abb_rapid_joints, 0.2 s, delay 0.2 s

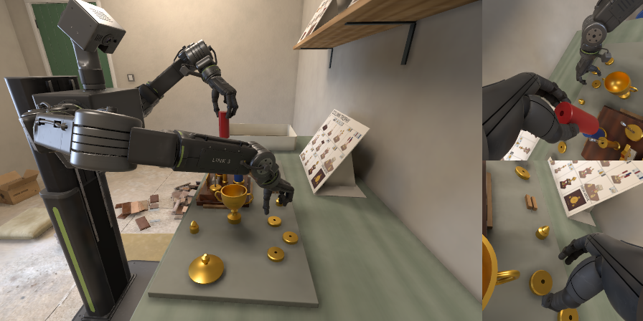R joints 99 38 -115 78 109 -36 -13, 631 -159 77, 0 0 -100, 71 70 0, 57, tips 13 5 105, 20 74 105, 5 74 105, -8 34 56, -18 33 50. L joints 132 28 -104 109 97 -62 56, 467 -3 313, 1 1 -100, -88 47 0, 27, tips 14 -18 105, 21 -57 106, 5 -58 105, -8 -35 48, -18 -34 43. Torso joints 671. Base. Camera 567 -709 440, -6 93 -37, 100 6 0
T_ROB_R: MoveAbsJ [98.5,38.1,-114.9,77.9,109.4,-36.1,-13.2], vmax, fine, tool0;
T_ROB_R: g_MoveTo 56.7;
T_ROB_R: Set_thumb [12.5,4.7,104.6];
T_ROB_R: Set_index [19.8,73.7,105.5];
T_ROB_R: Set_middle [4.9,74.3,105.1];
T_ROB_R: Set_ring [-8.1,33.9,55.5];
T_ROB_R: Set_little [-17.6,33.0,49.6];
T_ROB_L: MoveAbsJ [132.4,27.9,-104.4,109.4,96.6,-61.8,55.9], vmax, fine, tool0;
T_ROB_L: g_MoveTo 26.6;
T_ROB_L: Set_thumb [13.7,-18.4,104.6];
T_ROB_L: Set_index [20.8,-57.3,105.5];
T_ROB_L: Set_middle [5.5,-58.0,105.2];
T_ROB_L: Set_ring [-8.3,-34.6,47.6];
T_ROB_L: Set_little [-18.2,-34.4,43.4];
Set_torso [671.3];
Set_base [0.0,0.0,0.0];

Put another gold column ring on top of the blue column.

T_ROB_R: MoveAbsJ [98.5,38.0,-115.1,77.7,109.2,-36.0,-13.0], vmax, fine, tool0;
T_ROB_R: g_MoveTo 56.8;
T_ROB_R: Set_thumb [12.6,4.9,104.6];
T_ROB_R: Set_index [19.7,73.8,105.4];
T_ROB_R: Set_middle [4.9,74.5,105.1];
T_ROB_R: Set_ring [-8.1,33.9,56.0];
T_ROB_R: Set_little [-17.4,33.0,49.8];
T_ROB_L: MoveAbsJ [131.5,23.4,-104.6,115.1,92.4,-58.9,65.1], vmax, fine, tool0;
T_ROB_L: g_MoveTo 11.7;
T_ROB_L: Set_thumb [15.4,-37.6,99.5];
T_ROB_L: Set_index [19.1,-47.0,102.7];
T_ROB_L: Set_middle [5.1,-48.7,102.2];
T_ROB_L: Set_ring [-8.3,-34.7,47.4];
T_ROB_L: Set_little [-17.9,-34.4,43.4];
Set_torso [672.4];
Set_base [0.1,-0.1,0.0];
